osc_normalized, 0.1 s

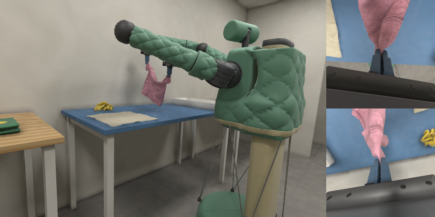R 856 118 1203, -3 0 -100, 0 100 0, 3. L 587 111 1092, 9 -4 -100, -15 -99 2, 4. Base. Camera -431 1152 1040, 71 -69 -14, -69 -72 4

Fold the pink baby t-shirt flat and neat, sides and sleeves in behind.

[-0.004, 0.032, 0.006, 0.003, -0.004, 0.000, 1.00, -0.061, 0.038, 0.092, 0.005, 0.013, 0.024, 0.97, 0.000, 0.000, 0.000]
